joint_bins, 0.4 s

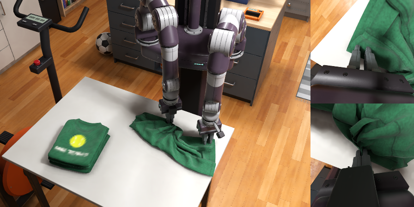R joints -35 24 65 82 -1 10 3, 307 -20 834, -1 -1 -100, 54 -84 0, 5. L joints -4 49 27 104 8 0 -156, 374 168 819, 0 0 -100, 47 -88 0, 15. Torso joints 782. Base. Camera 1371 232 1984, -69 -21 -69, -28 96 -1

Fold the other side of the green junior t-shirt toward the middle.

135 126 131 131 127 122 120 0 133 129 128 127 123 129 124 42 128 128 128 128
